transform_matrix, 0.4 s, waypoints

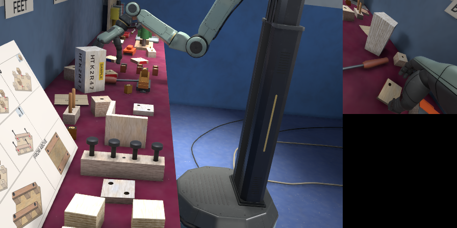R 643 -34 72, 0 0 -100, 86 51 0, 85, tips 19 4 149, 27 108 150, 5 109 150, -16 109 145. Base. Camera 429 1662 478, -6 -93 -35, -99 2 11
matrix: -0.510 0.860 -0.003 0.643 0.860 0.510 0.002 -0.034 0.003 -0.002 -1.000 0.072; gripper: 0.085; thumb: 0.019 0.004 0.149; index: 0.027 0.108 0.150; middle: 0.005 0.109 0.150; ring: -0.016 0.109 0.145
base: 0.000 0.000 0.000

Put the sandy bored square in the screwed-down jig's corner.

matrix: -0.509 0.861 0.000 0.643 0.861 0.509 -0.002 -0.034 -0.001 -0.001 -1.000 0.063; thumb: 0.020 0.004 0.149; index: 0.027 0.109 0.150; middle: 0.005 0.108 0.150
